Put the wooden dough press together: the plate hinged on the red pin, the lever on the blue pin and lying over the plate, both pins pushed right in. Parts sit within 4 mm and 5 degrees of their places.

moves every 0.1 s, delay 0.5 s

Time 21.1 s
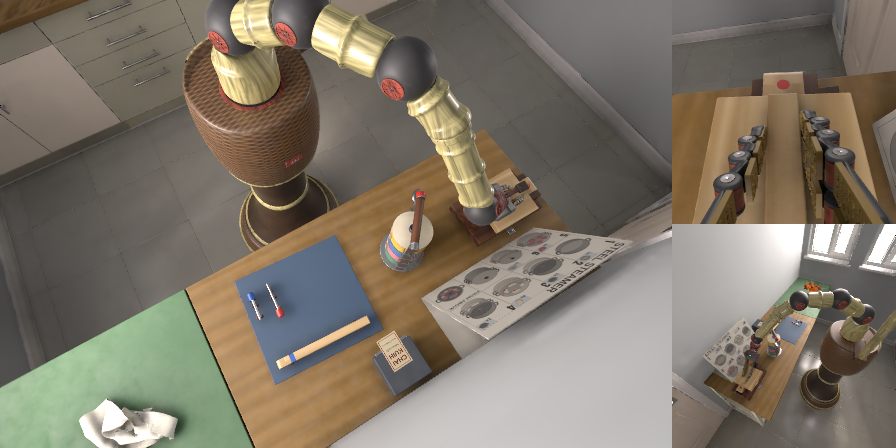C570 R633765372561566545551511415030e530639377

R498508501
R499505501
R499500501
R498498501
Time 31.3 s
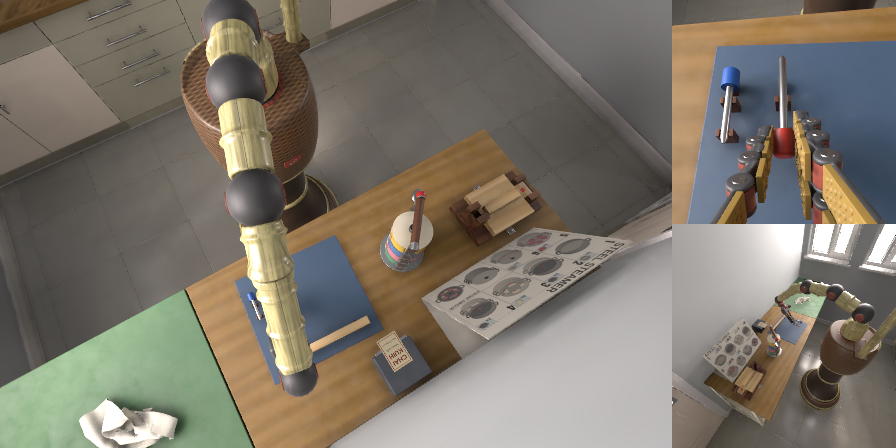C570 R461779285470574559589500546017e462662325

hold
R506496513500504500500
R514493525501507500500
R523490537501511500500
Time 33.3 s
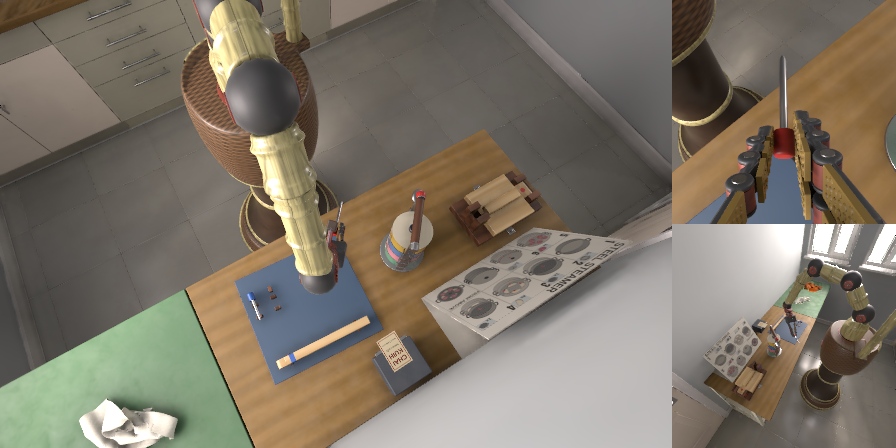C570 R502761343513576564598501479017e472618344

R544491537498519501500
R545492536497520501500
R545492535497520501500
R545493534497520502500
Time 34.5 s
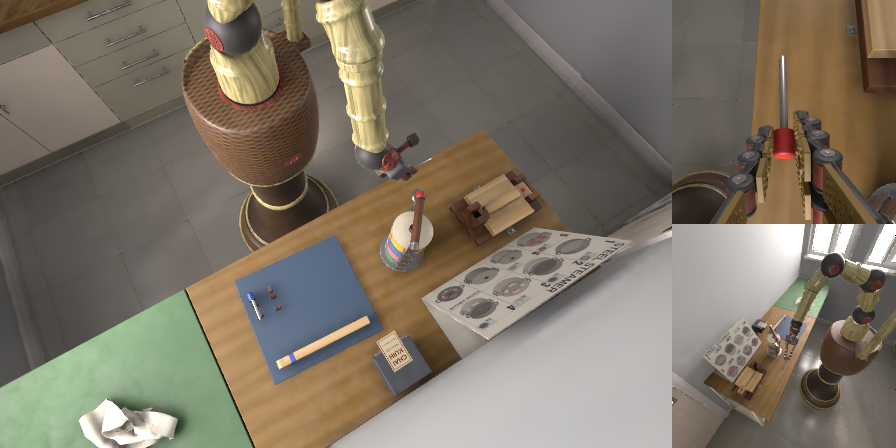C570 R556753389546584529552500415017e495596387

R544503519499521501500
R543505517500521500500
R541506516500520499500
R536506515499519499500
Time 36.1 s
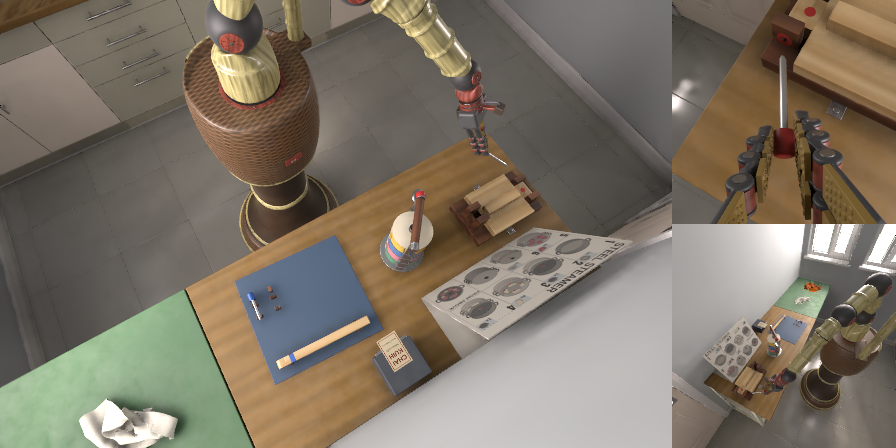C570 R620767417544585472448499415017e508636433

R511513505494514495500
R507509503495510496500e523523512
R504504502497506497500
R501501501499503498500
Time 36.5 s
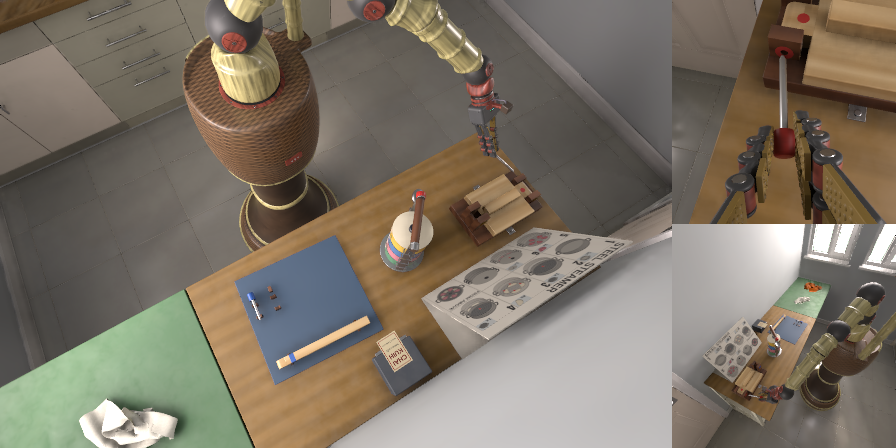C570 R630774420540580456427499432017e517652439

R498500500500502499500
hold
hold
R499498500
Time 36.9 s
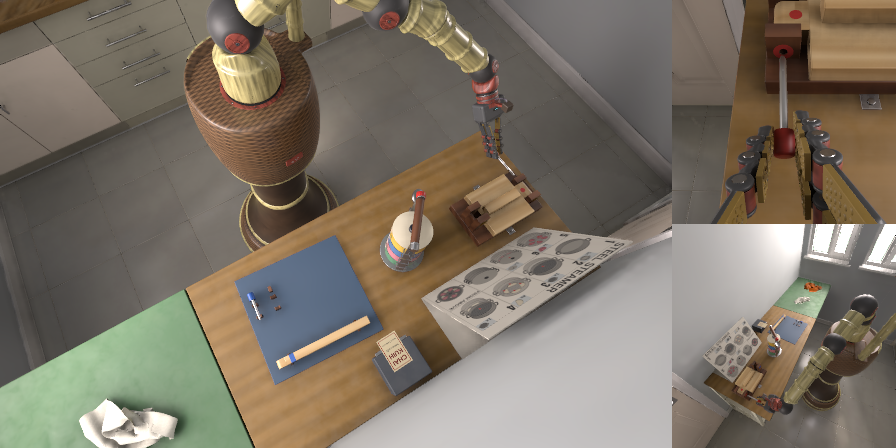C570 R635780422535575443415499447017e526663445

hold
hold
hold
hold
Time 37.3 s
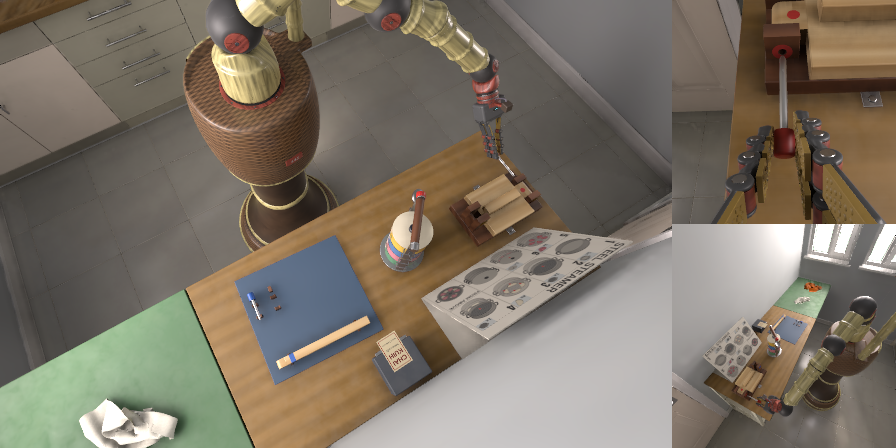C570 R635780422535574442414500449017e528665446

R497497499
R496497498
hold
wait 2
R500500499
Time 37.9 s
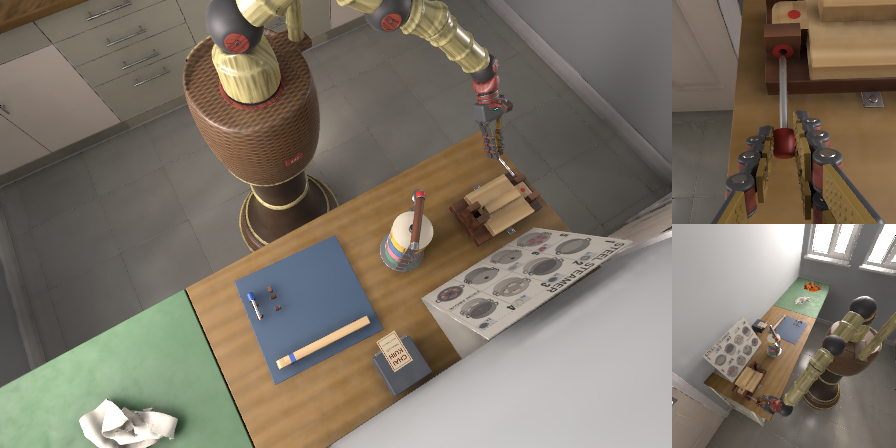C570 R635780422535574442414500449017e528665446

R501501497500499499500
R502501495
R502499494
R503498493
R504497492
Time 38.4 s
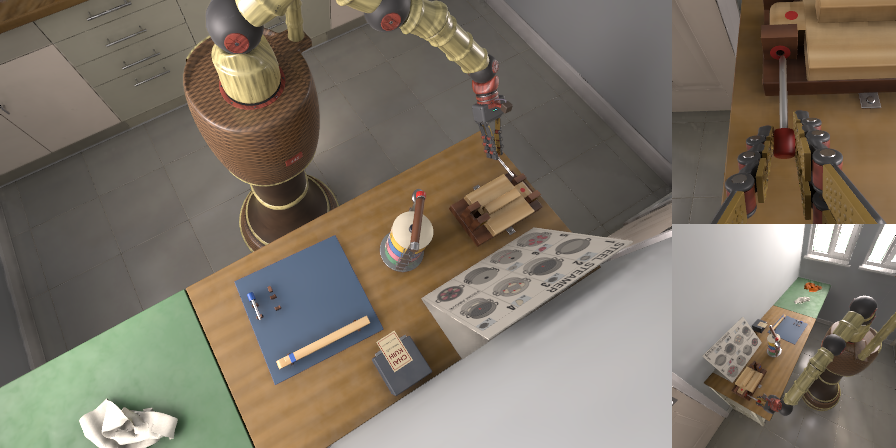C570 R635780421535574442414500449017e527665446

R504498490
R506498486
R508498483
R509498481
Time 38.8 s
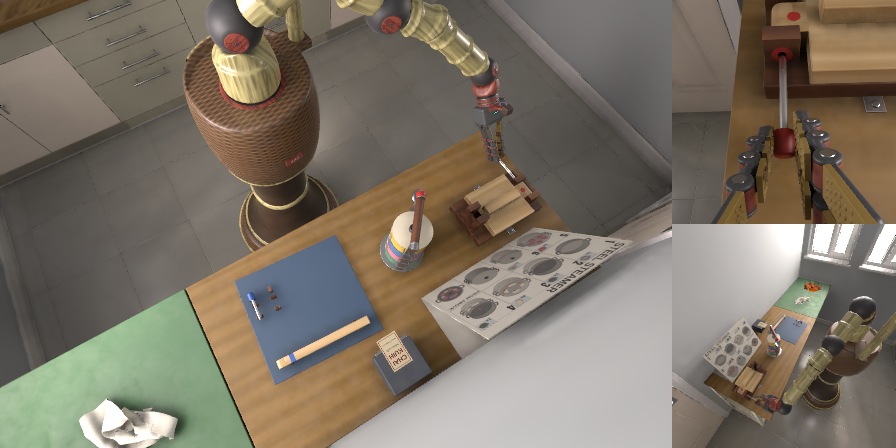C570 R636782419535574443415501448017e528666445

R509499482
R509499482
R508498483
R508498483
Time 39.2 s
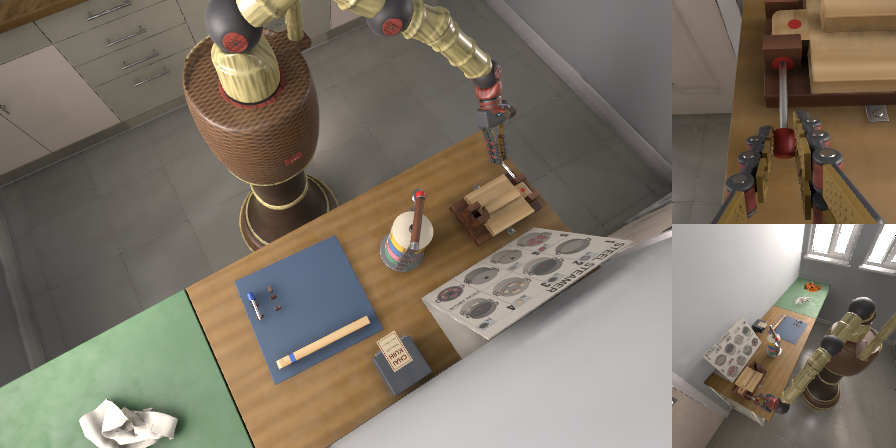C570 R638781417535574443415501448017e529667443

R506499486
R504499489
R502498492
hold
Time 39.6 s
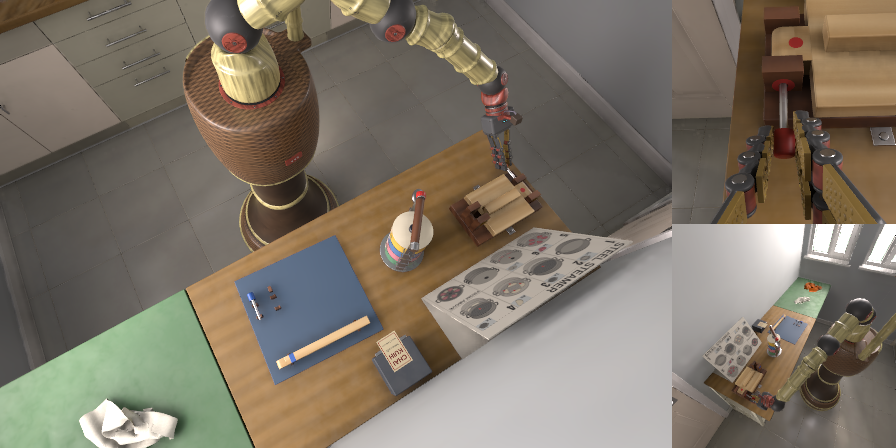C570 R641781410535574442414501448017e531668440

hold
hold
R499499498500500500510
R499499499500500500509
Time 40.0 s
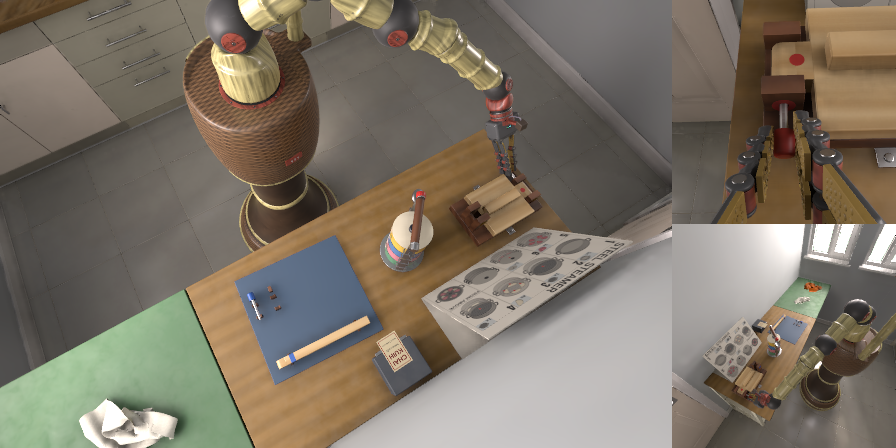C570 R644781406535574443415501448017e533669438

hold
R498499499499500499500
R497498500497500498500
R496498501494500496500
R495497504490500494500
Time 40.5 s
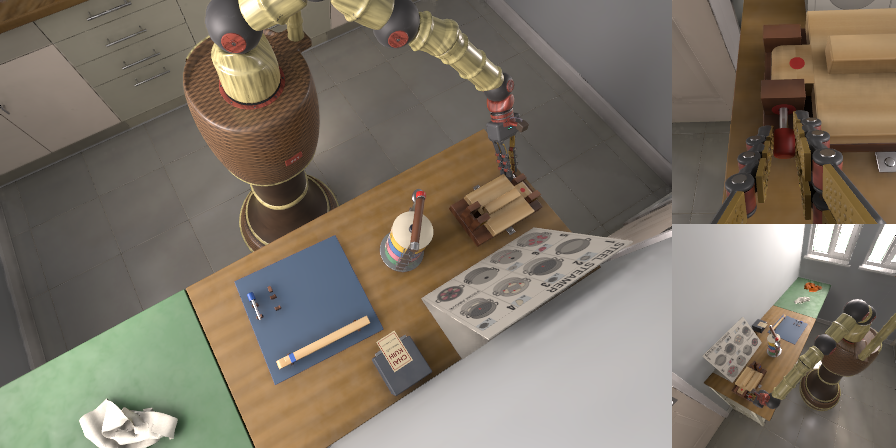C570 R644781405535574443415501448017e533669437

R494496506487501492500
R493496508485501491500
R494495508484500491500
R494495509484500491500
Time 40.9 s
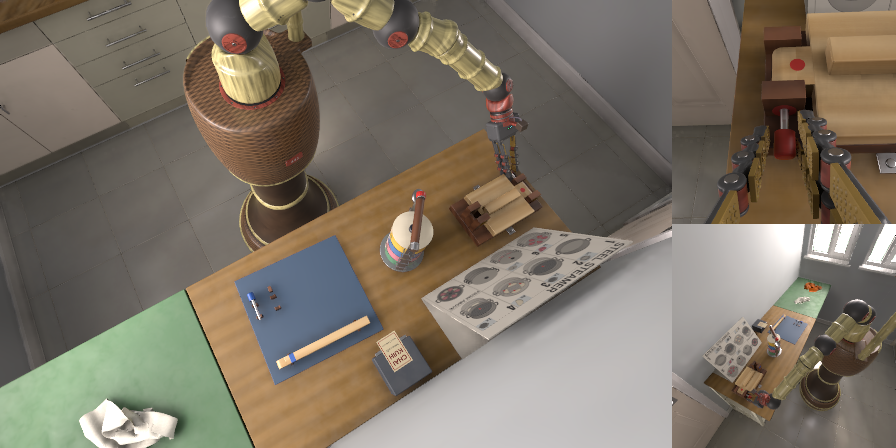C570 R645781405536572441415501448026e533670438

R494495508485500491500e519509518
R495496506487500492500e523501516
R497494505491500494500
hold
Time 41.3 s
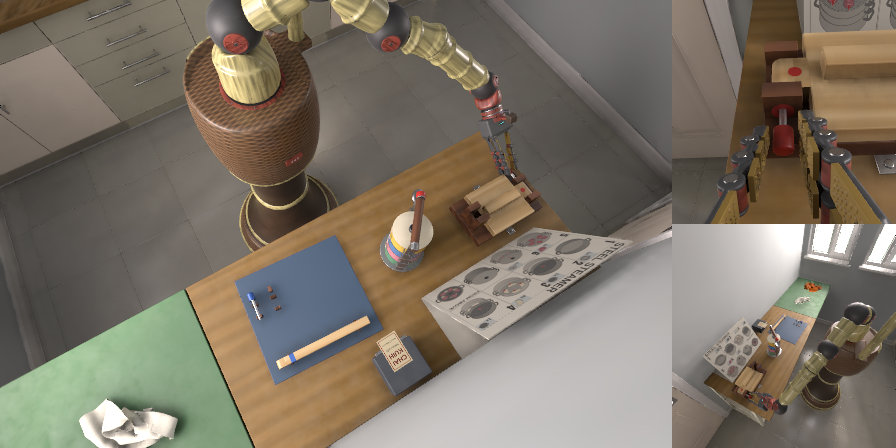C570 R643781407543556429414501449026e529677443

R498495501498500498500
hold
R497499500500500500473
hold
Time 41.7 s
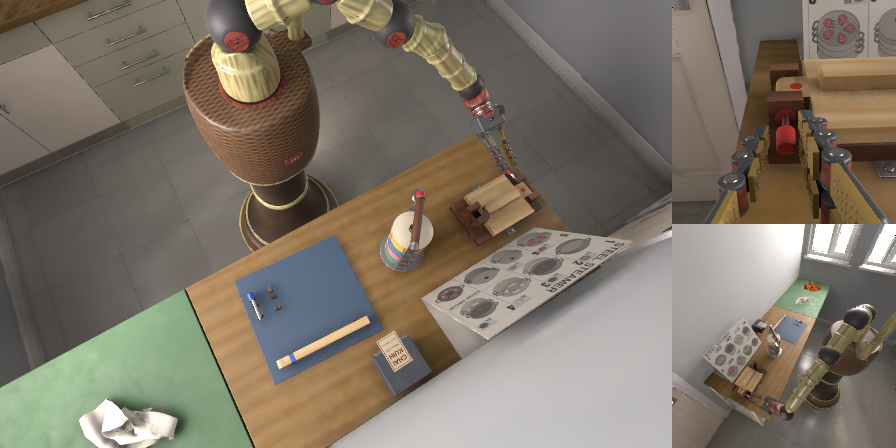C570 R642779410548537420414501449026e533680449

hold
hold
hold
hold
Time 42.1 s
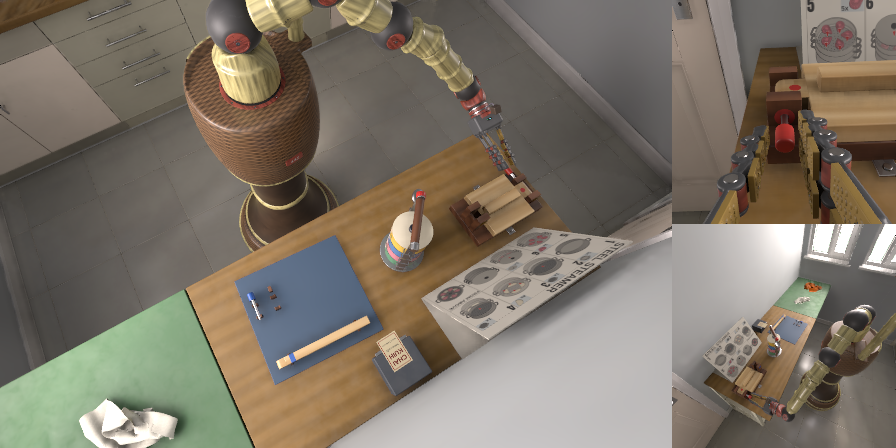C570 R641779411548533419414501449027e533683450

hold
hold
R498498499
R500498496
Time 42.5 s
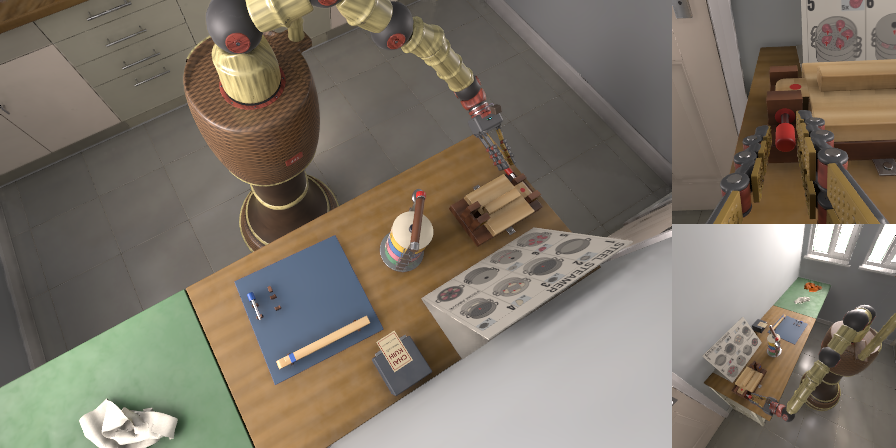C570 R641779411548534419414501449019e533683450

R502498493
R505498489
R507499485
R509499482
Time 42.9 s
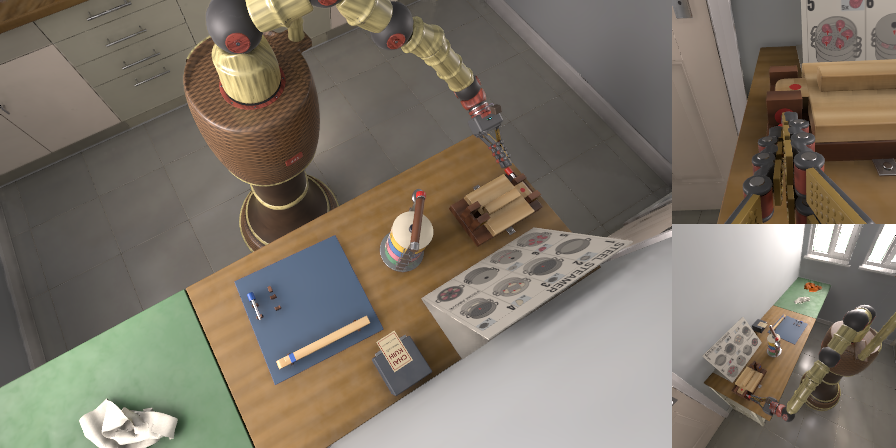C570 R641779411548534419414501449000e533683450

R509499482
R507499485
R504500489
R505500489
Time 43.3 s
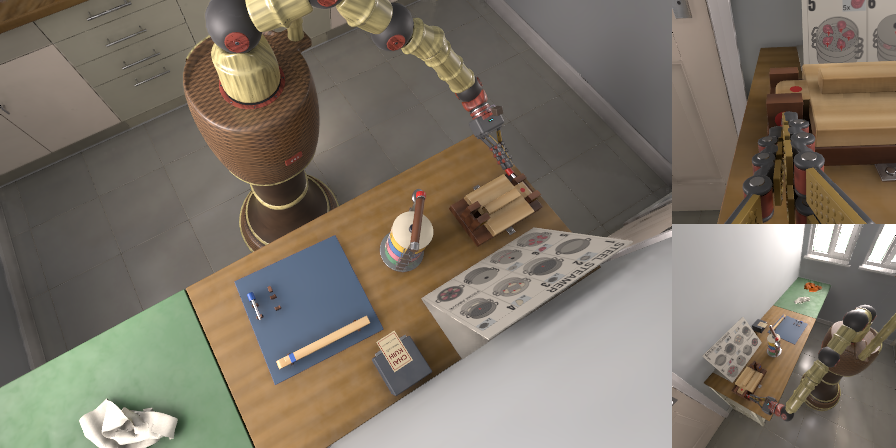C570 R642779409548534419414501449000e533683449

hold
hold
R502499494
R499497498500500499536
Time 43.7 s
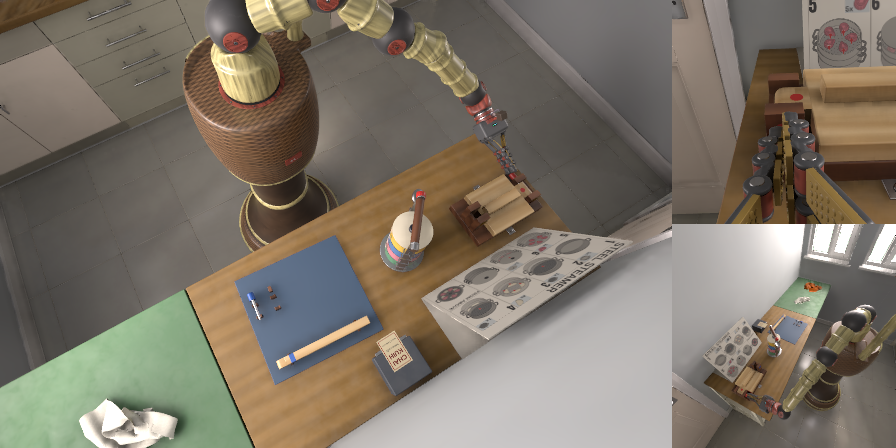C570 R645780405548534419414500449000e534684447

R494490504500500500500
R488481509501499500500
R484470506503498502500
R482464498506496503500
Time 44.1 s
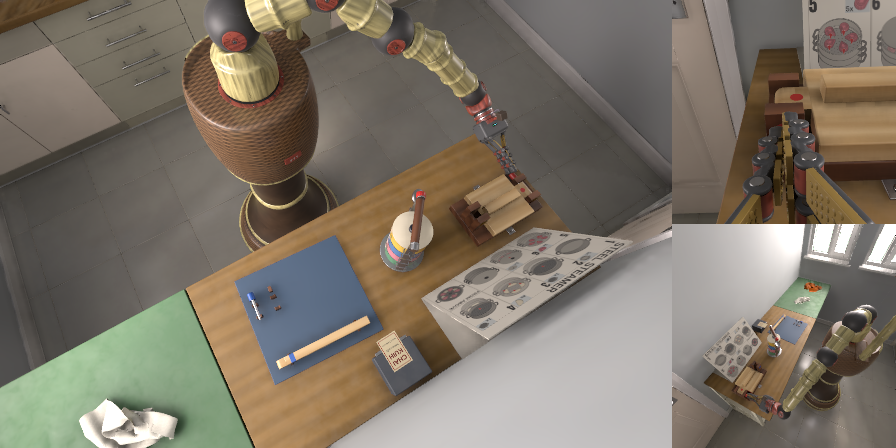C570 R645780405548535419414500449000e535685446

R483461488507495504500
R483463479508495505500
R484464473508494506500
R483463466507493506500
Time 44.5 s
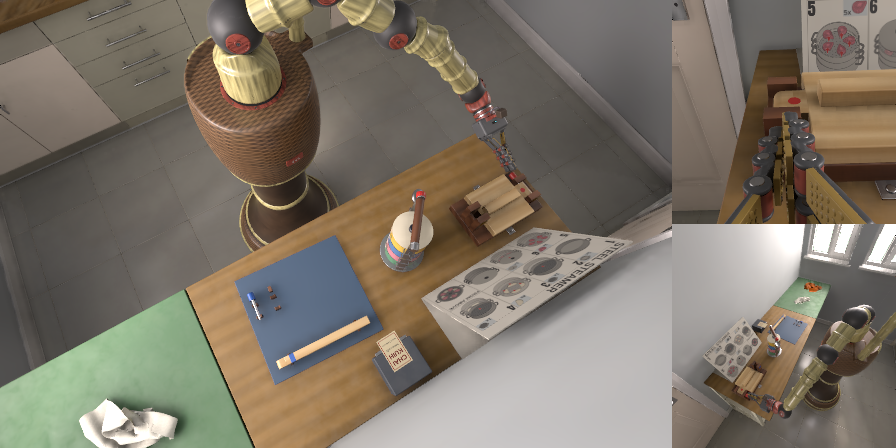C570 R642776406549536420415501448000e533679447

R480463461507492506500
R478464457507492506500
R478467455506491506500
R478470454505491505500
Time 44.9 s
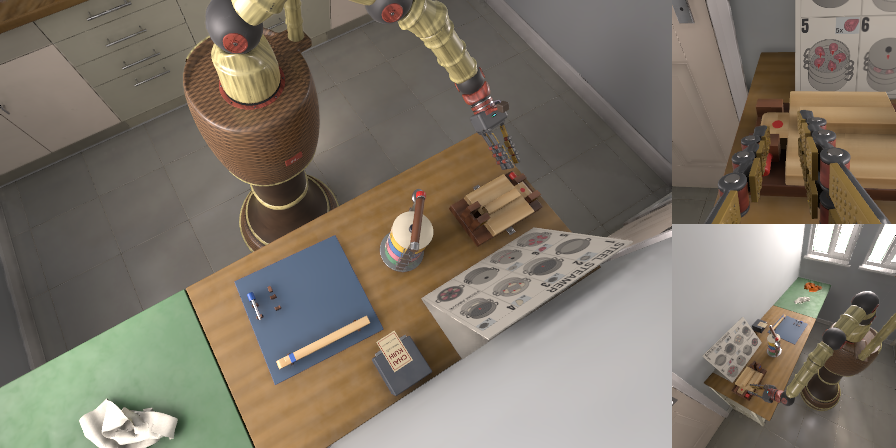C570 R636761401552546428419501442030e527656442

R478472453504491505500
R476475452504491505500
R475477452503491504500
R473480451503491504500e479484471
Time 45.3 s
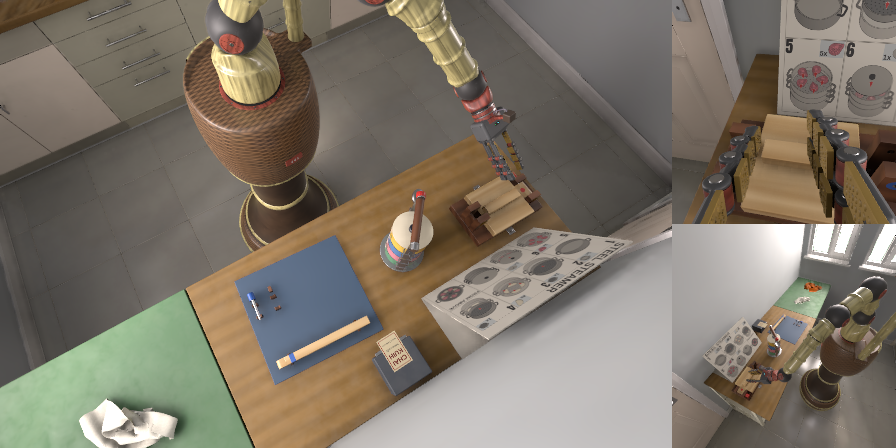C570 R629747385556557440426501432042e517634430

R472482451502490503500e479488472
R471483451502490503500
R469487452502490503500
R468488452501490502500
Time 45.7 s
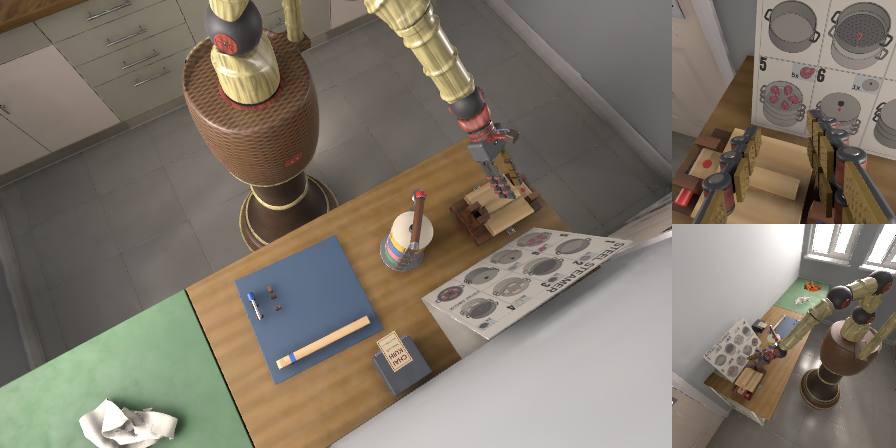C570 R620737365559565452436501423042e506621417

R465491453500490502500e475516481
R464493454500490502500
R465494454501490501500e488502472
R462497455501489501500
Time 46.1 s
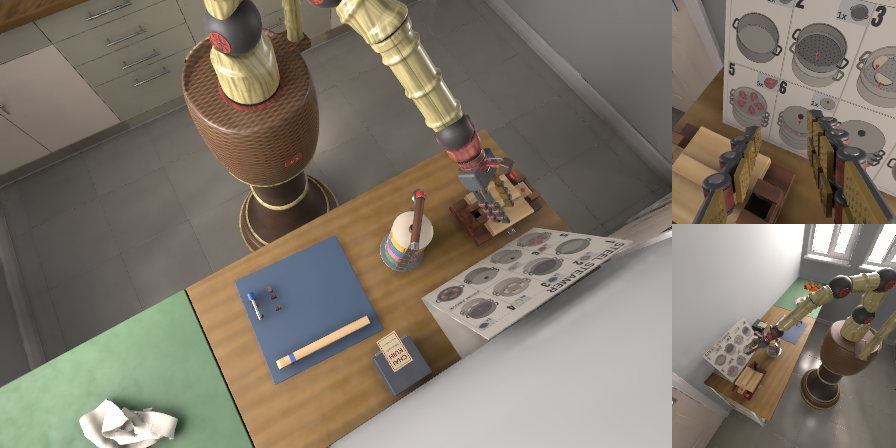C570 R609731345562569463448501415042e494615407

R460499456500489500500
R458502459500489500500
R457502461500490500500
R456504462499490500500
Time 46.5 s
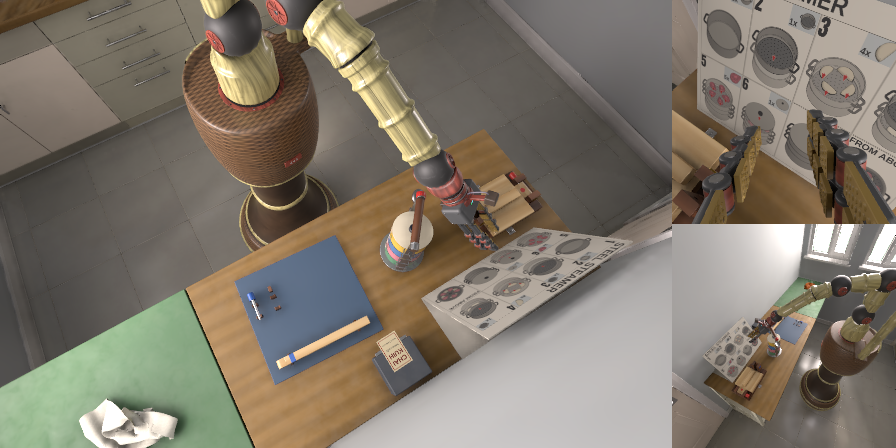C570 R596727325565571473461500408042e482621400

R455507463499490500500
R454510465500490500500
R453511466500490500500
R452513469500490499500
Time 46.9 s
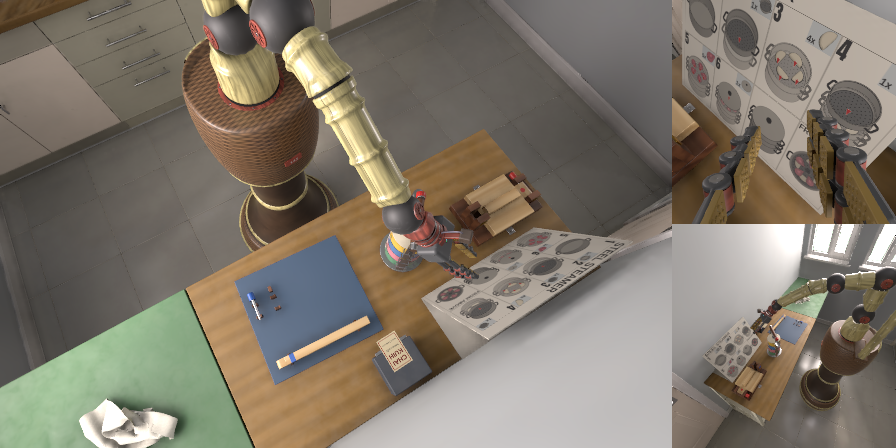C570 R580728307569571484477501403042e476623389

R451514471500490499500
R451516473500490499500
R450517475499490500500
R450519477499490500500
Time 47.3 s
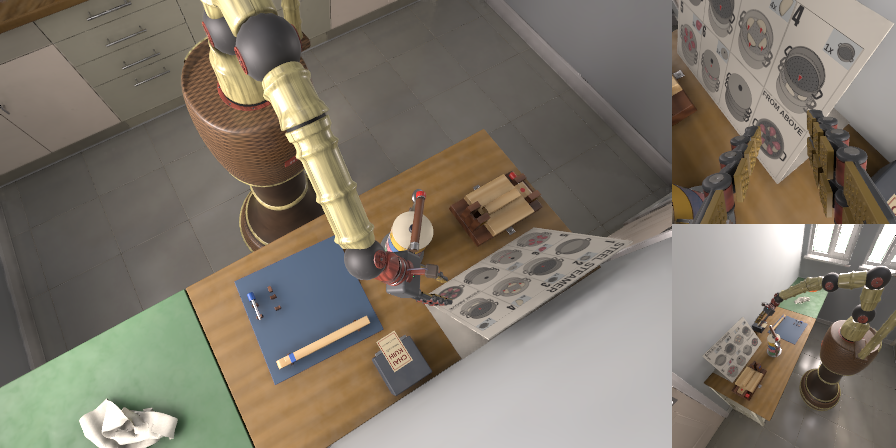C570 R562732292570571494491500400042e470628377

R450519478500491500500
R450521481500491500500
R450522482500491500500
R451522484499491501500
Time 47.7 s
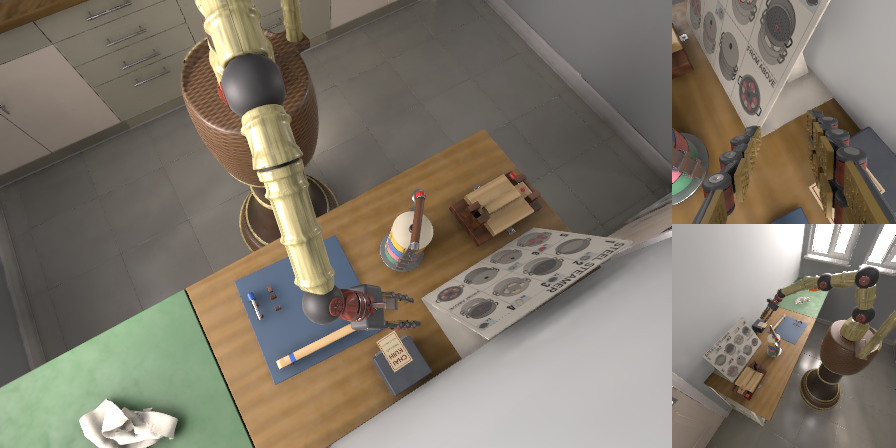C570 R543739279571570505506501400042e464635364

R451523485499492501500
R451524487499492501500e481528471
R450525488499492501500
R451524489499492502500e481527471
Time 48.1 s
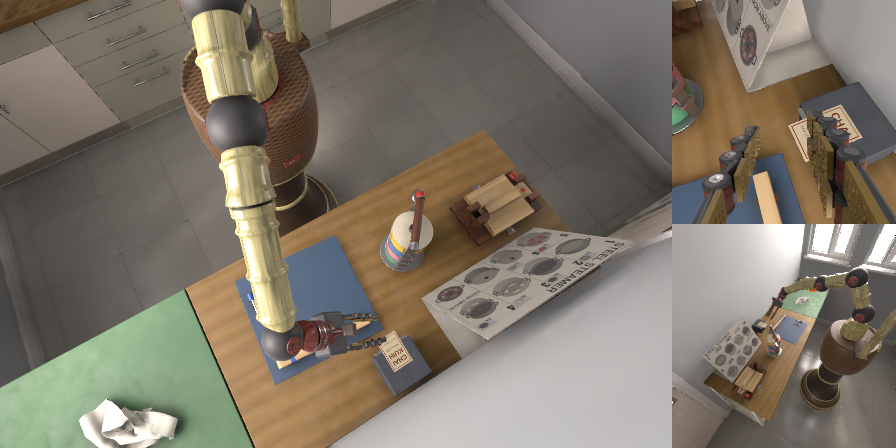C570 R522748270570570514520500402042e456645352

R452525490499493502500
R458522492499494502500
R464519494499494502500
R475512497499496502500e491518486
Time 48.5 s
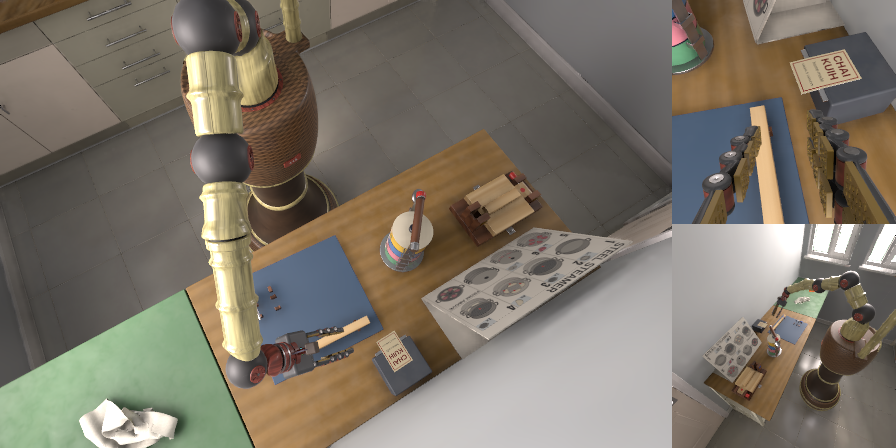C570 R501758263568570522532500405042e447656341

R485507499499498502500
R493501500
R497500502499499501500
hold
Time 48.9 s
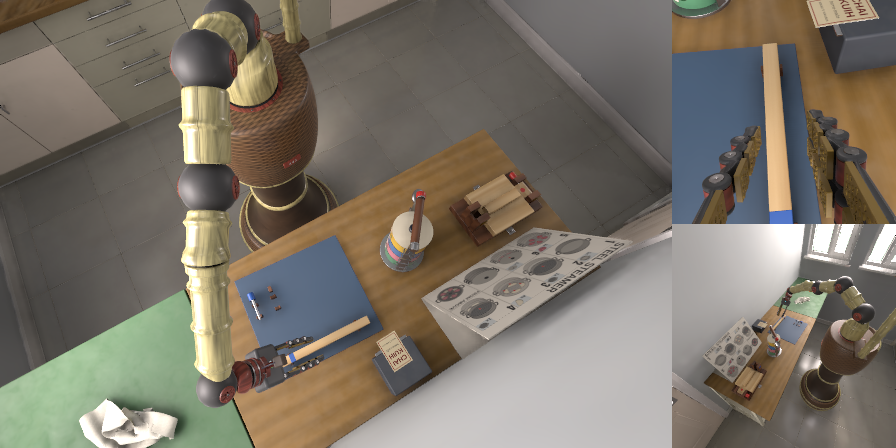C570 R484768259564571528540500408042e439667333

hold
hold
hold
R501498502
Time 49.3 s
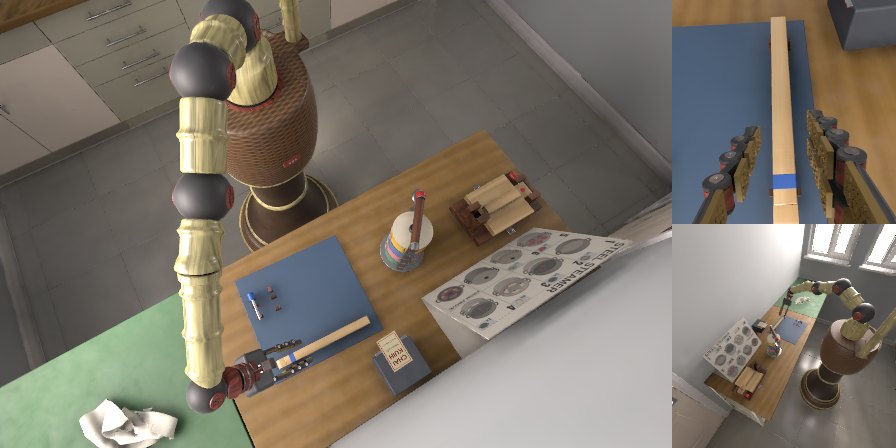C570 R476772257561573530544500410042e435670329

R502498503
R503498504
hold
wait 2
R503502504
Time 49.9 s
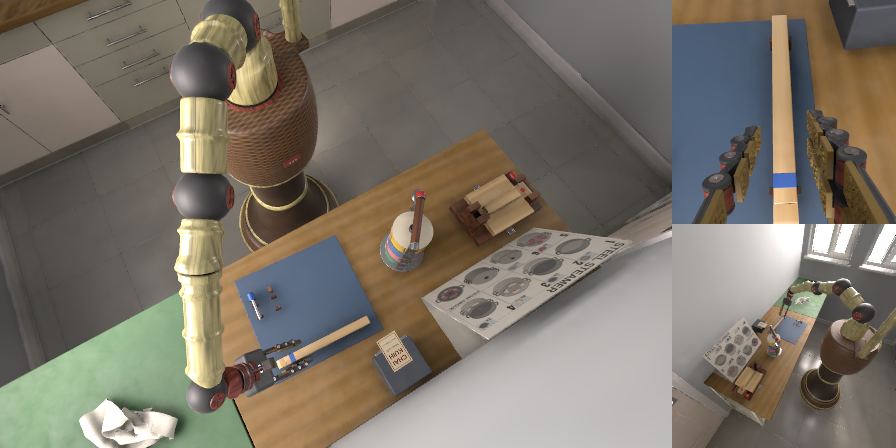C570 R476772257561573530544500410042e435670329

R506507506500500499500
R509512507
R509514506
R508513506
R506513506
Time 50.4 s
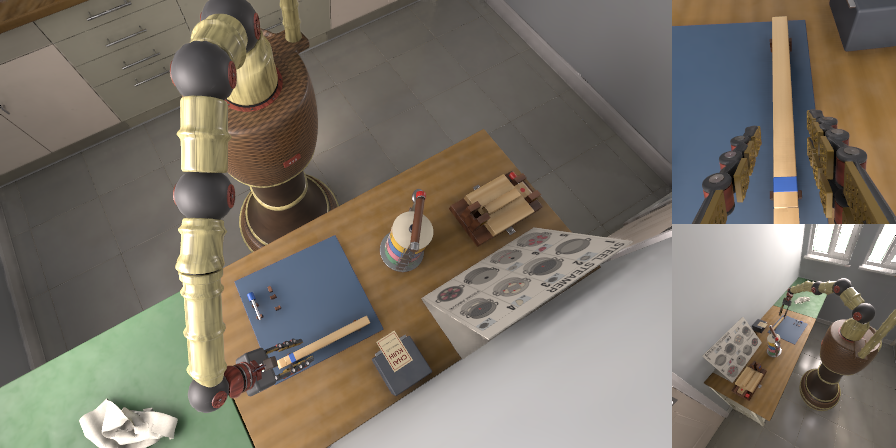C570 R477772257561573530544500410042e436670330

R505509505
R503505503
R502501503
hold
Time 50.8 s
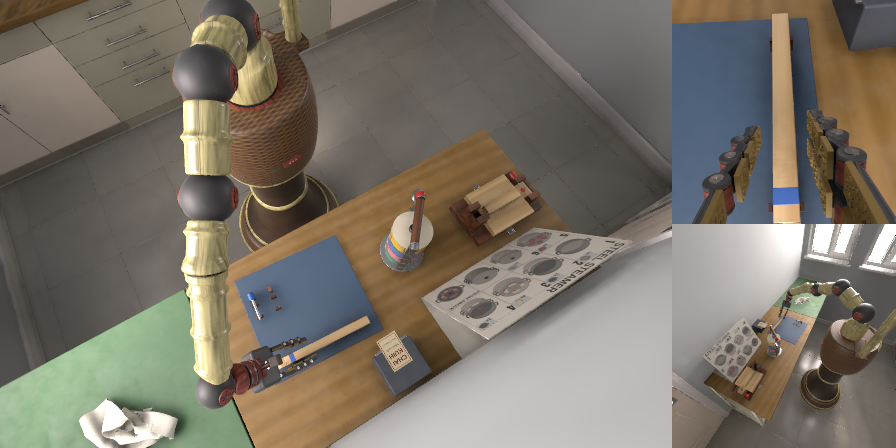C570 R480777259562573530545500410042e437673330

hold
R500498502500500500460
R500498502500500500460
R500498502500500500460
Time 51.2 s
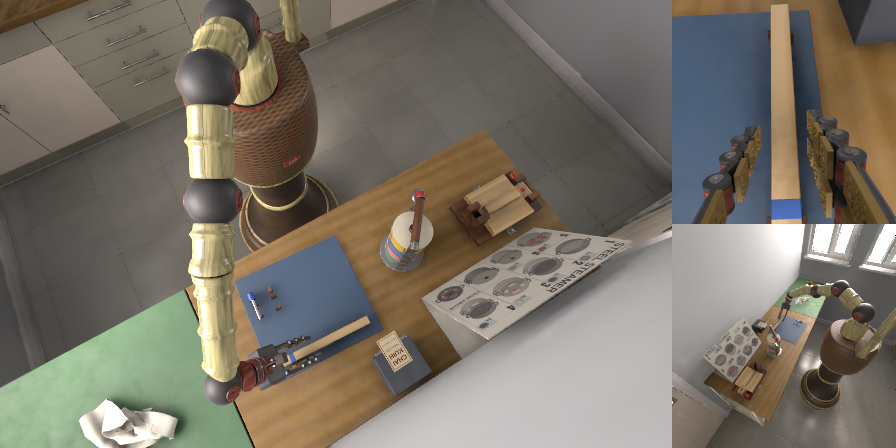C570 R482782260562573530544500410042e438676330

hold
R500497502500500500464
hold
hold
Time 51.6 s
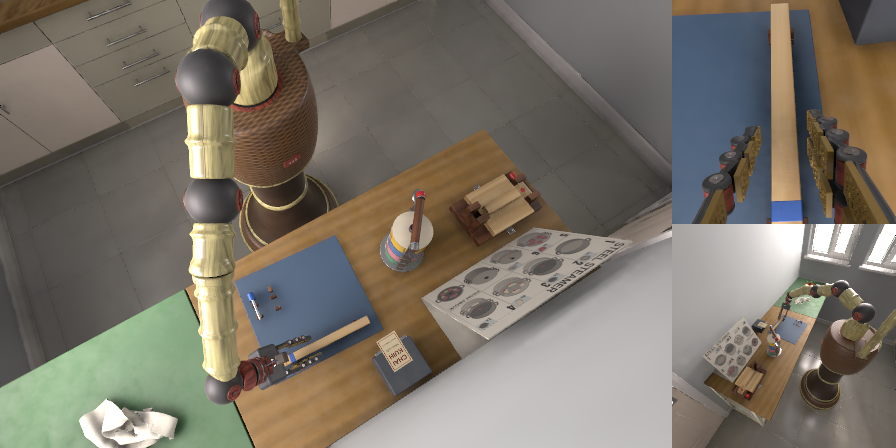C570 R482782260562573530544500410042e438676330

hold
hold
hold
hold
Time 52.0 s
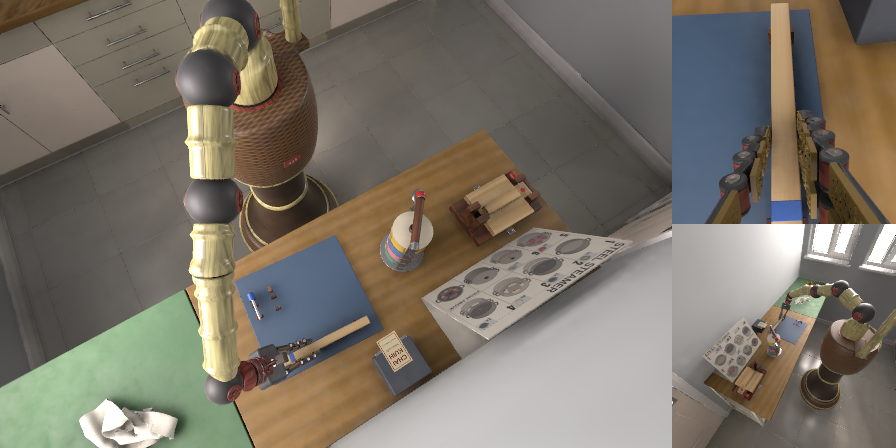C570 R482782260562573530544500410023e438676330

R500493502
R500486502
R500476502
R500469502
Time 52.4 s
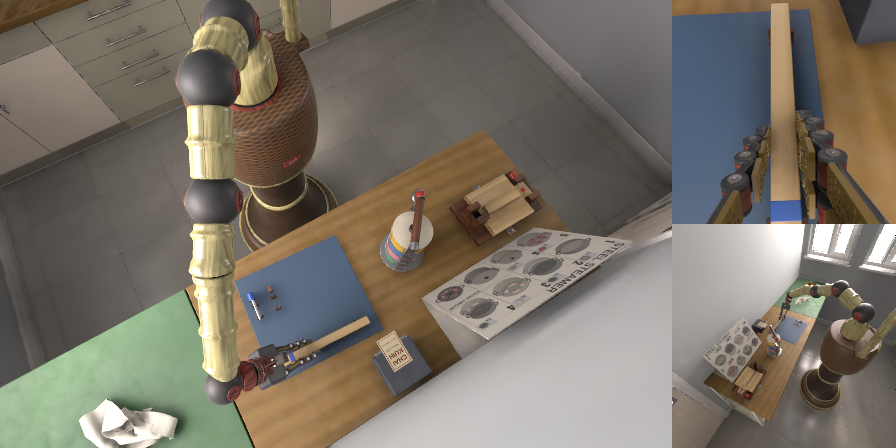C570 R482782260562573530544500410022e438676330

R500470501
R500479502
R501489502
hold
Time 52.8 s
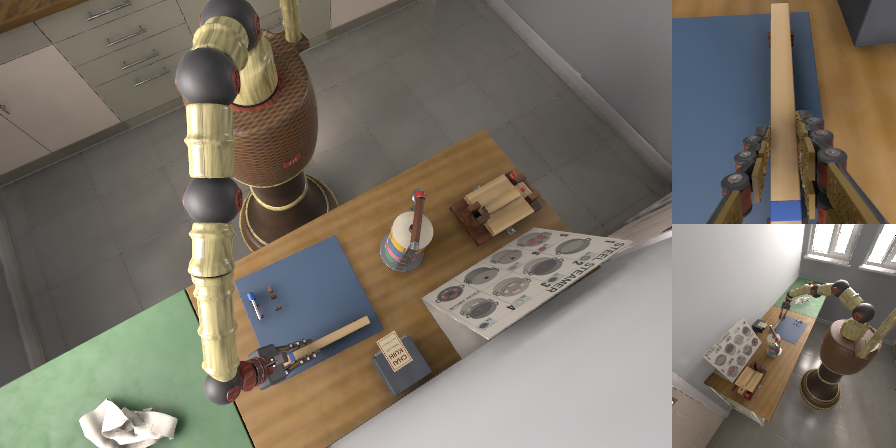C570 R482780260562573530544500410022e438674330

hold
hold
R510496507500500499500
R523494512501499499500e512505502
